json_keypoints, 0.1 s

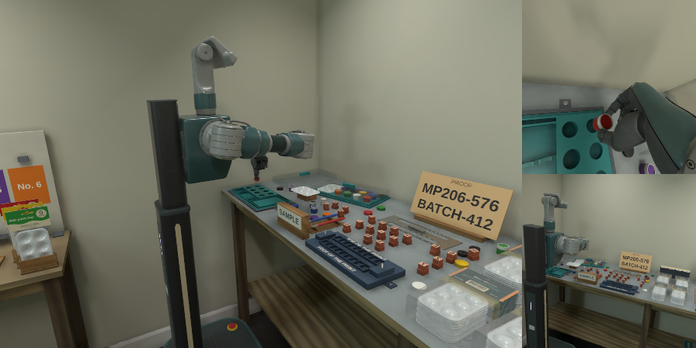R 387 332 75, -1 -1 -100, 58 82 -1, 12, tips 15 27 125, 15 66 126, 6 43 67, -10 41 60, -21 40 54. Base. Camera -270 -1091 488, 42 87 -25, 90 -44 -4
{"arm": {"points": [387.9, 332.7, 194.9, 378.0, 318.5, 75.1, 396.6, 344.7, 74.7], "thumb": [15.1, 27.3, 124.6], "index": [15.0, 65.5, 125.5], "middle": [6.4, 43.4, 67.1], "ring": [-9.7, 40.8, 59.5], "little": [-21.3, 40.2, 53.7]}, "base": [0.0, 0.0, 0.000]}

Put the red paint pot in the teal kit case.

{"arm": {"points": [387.4, 335.8, 192.1, 381.2, 327.2, 72.2, 392.7, 343.5, 72.1], "thumb": [15.2, 35.1, 122.7], "index": [15.3, 58.8, 123.9], "middle": [6.3, 43.4, 67.0], "ring": [-9.8, 41.0, 59.4], "little": [-21.0, 40.2, 53.6]}, "base": [-0.1, 0.1, 0.000]}
